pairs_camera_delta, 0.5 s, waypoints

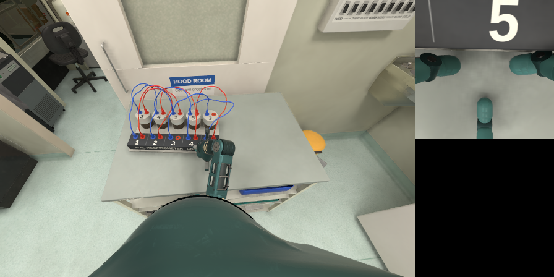R -3 96 784, 0 40 92, 86 46 -20, 56, tips 0 -36 142, 32 18 141, -31 18 141. Base. Head -8 54. Camera 1570, 0 -58 -81

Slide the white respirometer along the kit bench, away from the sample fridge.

position x=+0 y=-9 z=+6 rotation rx=-0.1 ry=+0.1 rz=+0.0 grip=+1 thumb thumb_x=+0 thumb_y=-1 thumb_z=+0 index index_x=+0 index_y=+0 index_z=+0 middle middle_x=+0 middle_y=+0 middle_z=+0
